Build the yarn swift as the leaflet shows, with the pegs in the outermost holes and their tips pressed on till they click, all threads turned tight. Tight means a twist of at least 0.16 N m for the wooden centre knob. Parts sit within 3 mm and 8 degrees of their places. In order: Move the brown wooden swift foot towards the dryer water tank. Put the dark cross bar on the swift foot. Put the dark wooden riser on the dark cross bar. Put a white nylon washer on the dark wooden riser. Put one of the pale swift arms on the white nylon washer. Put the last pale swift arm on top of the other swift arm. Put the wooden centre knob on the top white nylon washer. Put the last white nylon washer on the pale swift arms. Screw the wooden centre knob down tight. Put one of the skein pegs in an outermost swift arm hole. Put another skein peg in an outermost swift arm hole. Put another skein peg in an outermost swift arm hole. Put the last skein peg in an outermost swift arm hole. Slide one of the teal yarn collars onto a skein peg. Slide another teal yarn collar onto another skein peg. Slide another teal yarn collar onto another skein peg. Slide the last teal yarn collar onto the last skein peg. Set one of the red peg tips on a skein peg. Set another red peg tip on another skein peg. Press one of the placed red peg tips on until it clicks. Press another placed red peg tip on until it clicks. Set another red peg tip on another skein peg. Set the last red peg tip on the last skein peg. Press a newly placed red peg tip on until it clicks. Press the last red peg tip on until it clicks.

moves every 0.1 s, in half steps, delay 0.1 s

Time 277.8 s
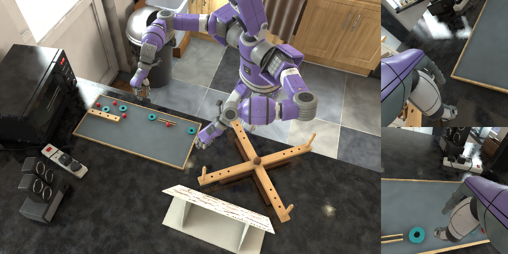C555 R445801504520595477425500434016t515525625i515568625m506544574r490540566e469766604 L519803436500600501587500550031t515485624i515421626m506456574r490460566e615743444

hold
L498502501
L488504511501500502500
L474508522504500502500
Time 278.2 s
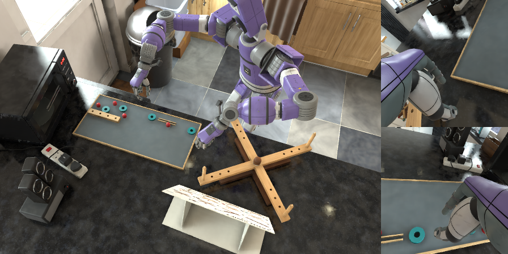C555 R445801504520595477425500434016t515525625i515568625m506544574r490540566e469766604 L519803436500600501587500550031t515485624i515421626m506456574r490460566e615743444

L455514540508500504500
L437518556512500506500
L425520564512500506500e426498504
L420522567511500509500e420498509
